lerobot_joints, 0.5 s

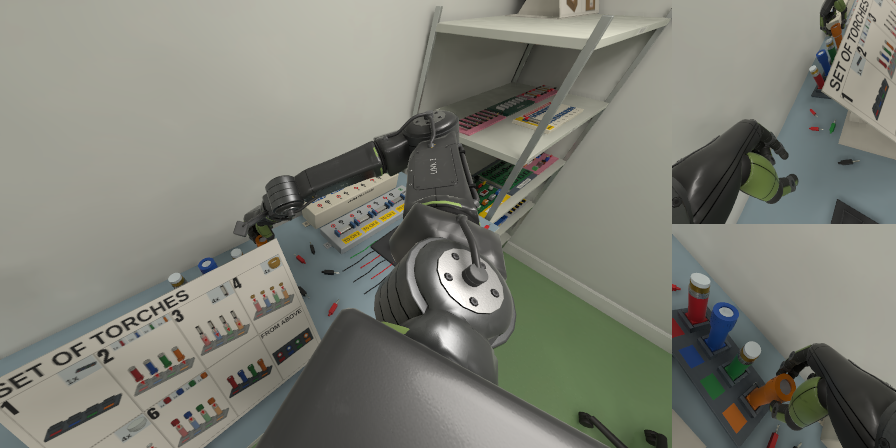R joints 105 76 -124 118 -131 50 -114, 457 -349 128, -1 0 -100, 99 -10 -1, 30, tips 15 25 124, 24 70 125, 6 69 124, -10 41 65, -21 39 59. L joints 97 49 -97 84 113 -55 -31, 557 194 232, 0 0 -100, -50 87 0, 13, tips 15 -27 124, 15 -66 125, 7 -44 74, -10 -40 66, -21 -39 60. Torso joints 470. Base. Head -59 44. Camera 66 -71 622, 37 -62 -70, -86 -51 0
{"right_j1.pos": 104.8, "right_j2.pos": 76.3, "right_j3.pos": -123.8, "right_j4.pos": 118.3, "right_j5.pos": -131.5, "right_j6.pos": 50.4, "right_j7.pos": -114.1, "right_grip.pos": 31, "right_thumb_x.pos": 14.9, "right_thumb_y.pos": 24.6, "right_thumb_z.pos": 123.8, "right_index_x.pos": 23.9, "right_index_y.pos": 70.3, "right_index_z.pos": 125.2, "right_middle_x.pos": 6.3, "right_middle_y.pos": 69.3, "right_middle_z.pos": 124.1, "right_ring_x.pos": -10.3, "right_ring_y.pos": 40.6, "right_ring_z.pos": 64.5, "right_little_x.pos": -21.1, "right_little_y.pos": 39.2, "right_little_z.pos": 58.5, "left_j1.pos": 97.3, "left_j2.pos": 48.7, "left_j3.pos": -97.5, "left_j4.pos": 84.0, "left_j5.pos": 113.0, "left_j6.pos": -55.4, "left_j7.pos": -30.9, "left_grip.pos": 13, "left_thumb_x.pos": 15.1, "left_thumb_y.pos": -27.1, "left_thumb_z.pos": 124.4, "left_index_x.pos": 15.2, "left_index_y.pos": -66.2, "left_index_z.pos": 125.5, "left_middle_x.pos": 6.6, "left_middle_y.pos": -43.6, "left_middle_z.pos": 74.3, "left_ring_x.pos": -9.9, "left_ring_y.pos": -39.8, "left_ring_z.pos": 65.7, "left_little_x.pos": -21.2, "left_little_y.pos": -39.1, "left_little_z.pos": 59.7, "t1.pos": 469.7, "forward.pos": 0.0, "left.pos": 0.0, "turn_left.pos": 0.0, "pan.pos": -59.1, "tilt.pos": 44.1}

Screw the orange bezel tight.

{"right_j1.pos": 99.8, "right_j2.pos": 62.7, "right_j3.pos": -119.6, "right_j4.pos": 117.5, "right_j5.pos": -132.1, "right_j6.pos": 80.8, "right_j7.pos": -68.2, "right_grip.pos": 15, "right_thumb_x.pos": 16.5, "right_thumb_y.pos": 39.6, "right_thumb_z.pos": 119.9, "right_index_x.pos": 22.9, "right_index_y.pos": 59.2, "right_index_z.pos": 123.1, "right_middle_x.pos": 5.4, "right_middle_y.pos": 61.4, "right_middle_z.pos": 122.5, "right_ring_x.pos": -10.1, "right_ring_y.pos": 40.4, "right_ring_z.pos": 58.6, "right_little_x.pos": -20.8, "right_little_y.pos": 39.3, "right_little_z.pos": 53.9, "left_j1.pos": 96.9, "left_j2.pos": 48.7, "left_j3.pos": -97.6, "left_j4.pos": 84.0, "left_j5.pos": 112.8, "left_j6.pos": -55.0, "left_j7.pos": -31.0, "left_grip.pos": 13, "left_thumb_x.pos": 15.5, "left_thumb_y.pos": -27.3, "left_thumb_z.pos": 124.4, "left_index_x.pos": 14.7, "left_index_y.pos": -65.7, "left_index_z.pos": 125.3, "left_middle_x.pos": 6.5, "left_middle_y.pos": -43.7, "left_middle_z.pos": 74.3, "left_ring_x.pos": -10.0, "left_ring_y.pos": -39.9, "left_ring_z.pos": 65.7, "left_little_x.pos": -20.9, "left_little_y.pos": -39.0, "left_little_z.pos": 59.7, "t1.pos": 473.5, "forward.pos": 0.0, "left.pos": 0.0, "turn_left.pos": 0.0, "pan.pos": -59.0, "tilt.pos": 44.1}
